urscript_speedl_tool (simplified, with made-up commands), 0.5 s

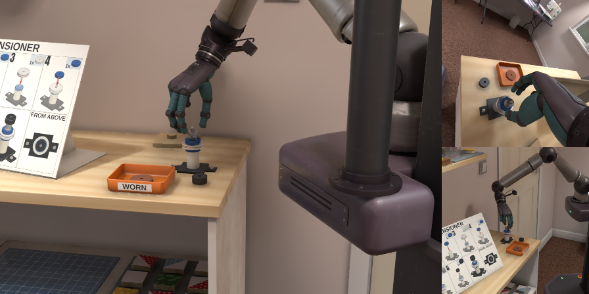R -62 361 1293, -1 100 2, -76 1 -65, 41, tips 15 18 124, 24 74 125, 7 75 125, -10 42 61, -22 40 55. Base. Camera 1266, 0 30 95, 100 0 0

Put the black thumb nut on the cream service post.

speedl(in_tool([0.139, 0.080, 0.084, 0.00, -0.10, -0.80]), a=5)
rq_move(143)
set_thumb([0.000, 0.002, 0.000])
set_index([0.000, 0.000, 0.000])
set_middle([-0.002, -0.002, 0.000])
set_ring([0.000, -0.001, 0.005])
set_little([0.001, -0.003, 0.009])
set_base([0.000, 0.000, 0.000])
